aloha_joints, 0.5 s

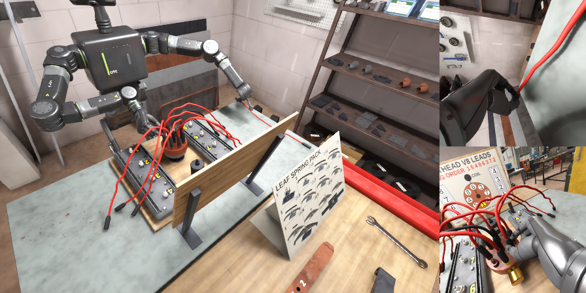R joints 73 31 -90 120 9 -88 153, 514 -36 167, 59 54 -60, 70 -71 5, 2, tips 17 35 124, 16 59 125, 7 45 63, -11 43 56, -22 42 51. L joints 87 49 -123 52 72 -99 79, 389 594 44, -69 2 -72, -3 -100 0, 3, tips 15 -33 124, 16 -58 125, 7 -45 63, -10 -41 57, -22 -41 51. Torso joints 326. Base. Camera 1198 -337 764, -53 50 -68, 66 75 5
[1.519, 0.850, -2.148, 0.907, 1.257, -1.734, 1.375, 0.03, 0.015, -0.033, 0.124, 0.016, -0.058, 0.125, 0.007, -0.045, 0.063, -0.010, -0.041, 0.057, -0.022, -0.041, 0.051, 1.282, 0.548, -1.579, 2.088, 0.154, -1.533, 2.678, 0.02, 0.017, 0.035, 0.124, 0.016, 0.059, 0.125, 0.007, 0.045, 0.063, -0.011, 0.043, 0.056, -0.022, 0.042, 0.051, 0.326, 0.000, 0.000, 0.000]

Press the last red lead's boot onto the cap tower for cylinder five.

[1.521, 0.850, -2.148, 0.905, 1.257, -1.735, 1.372, 0.00, 0.019, -0.067, 0.106, 0.023, -0.024, 0.106, 0.007, -0.045, 0.063, -0.010, -0.042, 0.057, -0.021, -0.042, 0.051, 1.242, 0.542, -1.571, 2.074, 0.132, -1.525, 2.666, 0.00, 0.020, 0.069, 0.106, 0.023, 0.027, 0.107, 0.007, 0.045, 0.063, -0.011, 0.043, 0.056, -0.021, 0.041, 0.051, 0.325, 0.000, 0.000, 0.000]
